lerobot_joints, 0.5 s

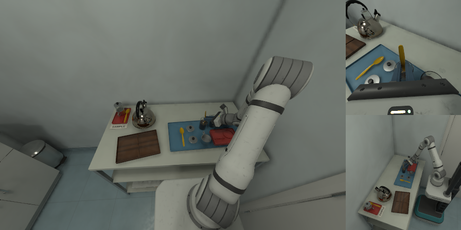R joints 36 35 124 85 56 -154, 540 -124 963, 59 58 -56, 70 -71 0, 10. Torso joints 539. Base. Camera 4 145 1571, 69 -4 -72, -6 -100 0
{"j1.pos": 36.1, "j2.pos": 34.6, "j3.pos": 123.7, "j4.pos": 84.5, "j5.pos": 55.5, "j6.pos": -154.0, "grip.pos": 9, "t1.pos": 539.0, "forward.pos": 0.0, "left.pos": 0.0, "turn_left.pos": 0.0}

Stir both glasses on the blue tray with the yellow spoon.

{"j1.pos": 36.1, "j2.pos": 30.7, "j3.pos": 123.8, "j4.pos": 82.0, "j5.pos": 55.9, "j6.pos": -149.6, "grip.pos": 5, "t1.pos": 539.1, "forward.pos": 0.1, "left.pos": 0.0, "turn_left.pos": 0.0}
